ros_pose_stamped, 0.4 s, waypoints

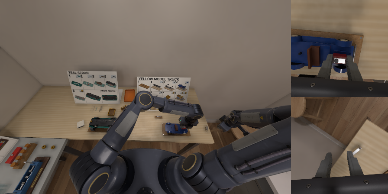R 334 -506 933, 22 -24 -95, -53 78 -32, 31. L 351 -278 860, 0 0 -100, 0 -100 0, 28. Base. Camera 48 -1 1583, 62 2 -78, 3 -100 0
right_pose: {position: {x: 0.3343, y: -0.5058, z: 0.9328}, orientation: {x: -0.295, y: 0.941, z: -0.147, w: 0.071}}
right_gripper: {position: 0.0313}
left_pose: {position: {x: 0.3505, y: -0.2784, z: 0.8598}, orientation: {x: 1.000, y: -0.001, z: 0.002, w: 0.002}}
left_gripper: {position: 0.0279}
base: {forward: 0.0000, left: 0.0000, turn_left: 0.000}

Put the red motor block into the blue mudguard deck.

right_pose: {position: {x: 0.3343, y: -0.5061, z: 0.9326}, orientation: {x: -0.295, y: 0.941, z: -0.148, w: 0.071}}
left_pose: {position: {x: 0.3507, y: -0.2784, z: 0.8532}, orientation: {x: 1.000, y: -0.001, z: 0.003, w: -0.001}}
left_gripper: {position: 0.0419}
base: {forward: -0.0003, left: 0.0001, turn_left: 0.000}
